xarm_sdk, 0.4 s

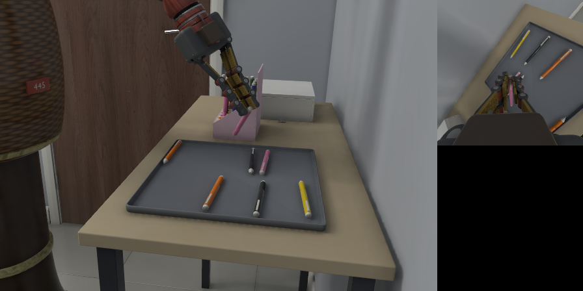R 631 102 147, 56 9 -82, -47 -79 -40, 9. Base. Camera 893 -656 347, -36 87 -34, 92 39 2
arm.set_servo_cartesian([630.7, 101.5, 146.8, -153.8, -23.8, -42.0])
arm.set_gripper_position(59)
base.move(0.0, 0.0, 0.0)

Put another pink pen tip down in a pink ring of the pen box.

arm.set_servo_cartesian([586.8, 161.0, 169.8, -144.8, -39.7, -29.6])
arm.set_gripper_position(0)
base.move(-0.3, 0.2, 0.0)
